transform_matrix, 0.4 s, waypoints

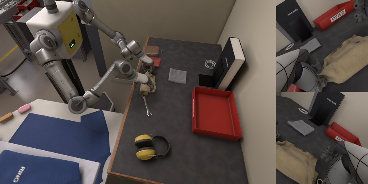R 657 -193 998, 3 10 -99, 100 7 3, 89, tips 10 -2 134, 25 103 136, 6 103 136, -11 104 132. L 658 10 937, 3 -9 -100, -100 7 -4, 0, tips 18 -47 131, 24 -63 135, 6 -62 134, -11 -59 131. Base. Camera 761 -887 1820, -12 61 -78, 98 19 -1
right matrix: -0.075 0.997 0.027 0.657 0.993 0.072 0.096 -0.193 0.094 0.034 -0.995 0.998; gripper: 0.089; thumb: 0.010 -0.002 0.134; index: 0.025 0.103 0.136; middle: 0.006 0.103 0.136; ring: -0.011 0.104 0.132
left matrix: -0.071 -0.997 0.032 0.658 -0.994 0.068 -0.090 0.010 0.087 -0.038 -0.995 0.937; gripper: 0.000; thumb: 0.018 -0.047 0.131; index: 0.024 -0.063 0.135; middle: 0.006 -0.062 0.134; ring: -0.011 -0.059 0.131
base: 0.000 0.000 0.000

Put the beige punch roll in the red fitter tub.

right matrix: -0.075 0.997 0.027 0.657 0.993 0.072 0.096 -0.192 0.094 0.034 -0.995 0.998; middle: 0.006 0.104 0.136
left matrix: -0.078 -0.997 0.028 0.658 -0.992 0.075 -0.100 0.015 0.098 -0.035 -0.995 0.943; thumb: 0.019 -0.063 0.124; index: 0.022 -0.049 0.130; middle: 0.006 -0.057 0.132; ring: -0.011 -0.058 0.131
